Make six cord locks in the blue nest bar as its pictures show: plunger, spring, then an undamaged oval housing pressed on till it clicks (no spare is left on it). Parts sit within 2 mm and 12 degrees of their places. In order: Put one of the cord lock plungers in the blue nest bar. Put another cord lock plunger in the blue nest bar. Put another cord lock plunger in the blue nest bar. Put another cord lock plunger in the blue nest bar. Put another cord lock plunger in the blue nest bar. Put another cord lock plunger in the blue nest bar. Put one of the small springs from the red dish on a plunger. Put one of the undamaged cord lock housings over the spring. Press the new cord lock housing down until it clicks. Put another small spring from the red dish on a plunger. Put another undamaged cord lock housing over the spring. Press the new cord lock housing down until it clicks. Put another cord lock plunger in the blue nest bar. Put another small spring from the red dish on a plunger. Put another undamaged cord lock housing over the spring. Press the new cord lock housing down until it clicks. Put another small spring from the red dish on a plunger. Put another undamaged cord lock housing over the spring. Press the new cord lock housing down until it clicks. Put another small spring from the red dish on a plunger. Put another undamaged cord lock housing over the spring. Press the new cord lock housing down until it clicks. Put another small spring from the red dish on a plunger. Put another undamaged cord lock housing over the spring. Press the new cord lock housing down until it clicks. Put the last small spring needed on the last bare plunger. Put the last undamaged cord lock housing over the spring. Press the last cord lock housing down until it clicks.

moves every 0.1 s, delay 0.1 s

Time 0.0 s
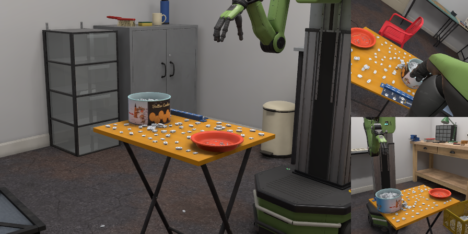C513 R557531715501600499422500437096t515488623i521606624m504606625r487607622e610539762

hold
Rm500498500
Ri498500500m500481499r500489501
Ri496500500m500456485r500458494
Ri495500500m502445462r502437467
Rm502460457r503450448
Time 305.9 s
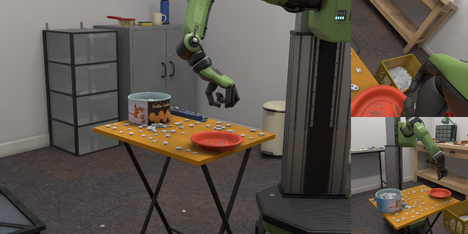C513 R538579599502600498593497463004t518533606i518560608m506543574r490540566e531477650

R499523499e500522500
R500524499e500523500
R500523499e500522500
R500524499e500523500
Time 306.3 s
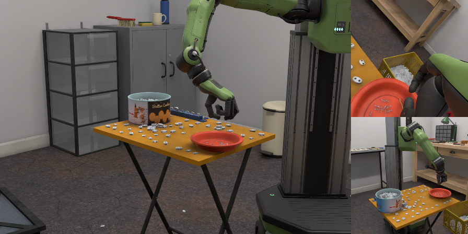C513 R538589599503600498593497463004t518533606i518560608m506543574r490540566e531487650

R500523499e500522500
R500520499e500522500
R500515499e500518500
R500508499e500510500
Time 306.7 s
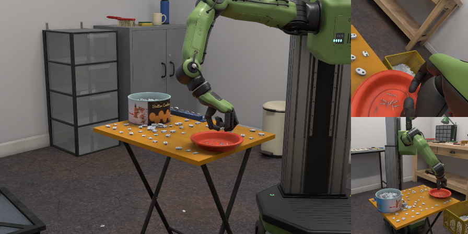C513 R538598599504600499593496463004t518533606i518560608m506543574r490540566e531497650

hold
hold
hold
hold
R500499499
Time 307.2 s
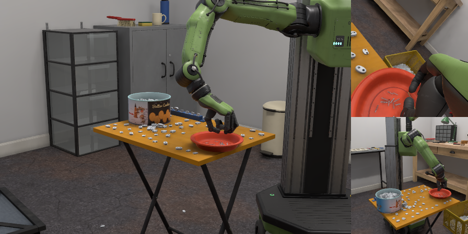C513 R538599599504600499593496463004t518533606i518560608m506543574r490540566e531500650

R501498499
R501498499500499500500
hold
hold
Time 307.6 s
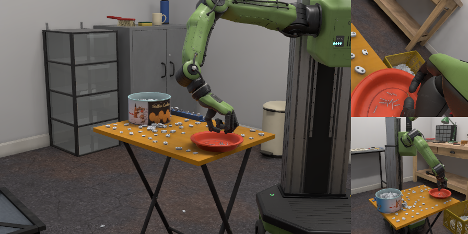C513 R538599598504600499593496464004t518533606i518560608m506543574r490540566e532499649

hold
R500502500e500503501
R500509500e500510501
R500517500e500517501
R500523500e500521500
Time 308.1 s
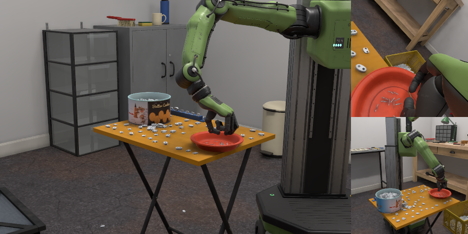C513 R538601599504600499593496464004t518533606i518560608m506543574r490540566e532501649

R500523499e500523500
R501518499e500520500
R500510499e500512501
hold
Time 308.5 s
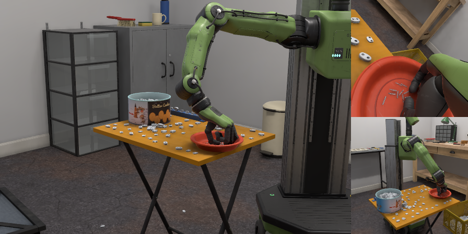C513 R538610598504600499593496464003t518534606i519559606m506543574r490540566e532510649

Ri499502502
hold
Ri499503503
Rt499501501i499501503
Rt500504501i500497502
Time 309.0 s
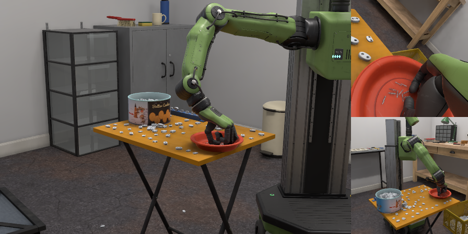C513 R538610598504600499593496464003t518534606i519559606m506543574r490540566e532511649

R500503501
Rt500504500i500497501
Ri500497502
Ri500497502
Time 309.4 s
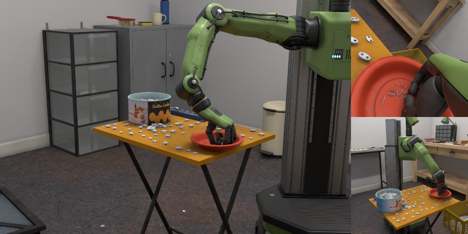C513 R538609598504600499593496464000t518538606i519555606m506543574r490540566e532511649

Rt500496500
Rt500499500i500502502
Rt500503499i500500501m500500499r500500498
Rm500500497r500500497
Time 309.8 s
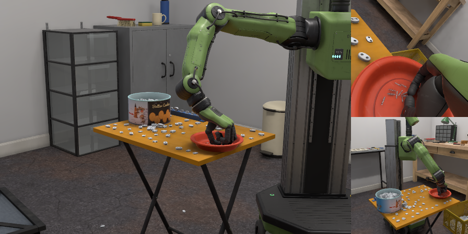C513 R538609598504600499593496464000t518537606i519553606m506543574r490540566e532511649

Rt500503499i500499501r500500497
Rm500500497r500500497
Rm500500497r500500497
Rr500501498
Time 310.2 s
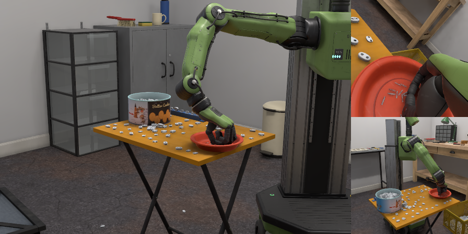C513 R538609598504600499593496464000t517540606i520552606m506544570r490540562e532511649

hold
Rm500500499r500501499
Rt501502499i500499501m500500498
Rm500501498r500500498
